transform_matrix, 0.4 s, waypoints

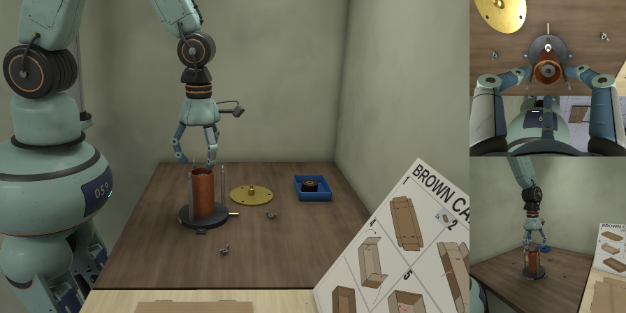R 359 7 959, 0 0 -100, -38 -93 0, 65, tips 0 -40 146, 35 20 146, -35 20 146. Camera 553 -808 1274, -13 93 -35, 99 14 0
matrix: 0.926 -0.378 0.001 0.359 -0.378 -0.926 0.002 0.007 0.000 -0.003 -1.000 0.959; gripper: 0.065; thumb: 0.000 -0.040 0.146; index: 0.035 0.020 0.146; middle: -0.035 0.020 0.146

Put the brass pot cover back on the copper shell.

matrix: 0.926 -0.378 -0.002 0.359 -0.378 -0.926 0.002 0.007 -0.002 -0.001 -1.000 0.967; thumb: 0.000 -0.041 0.146; index: 0.036 0.020 0.146
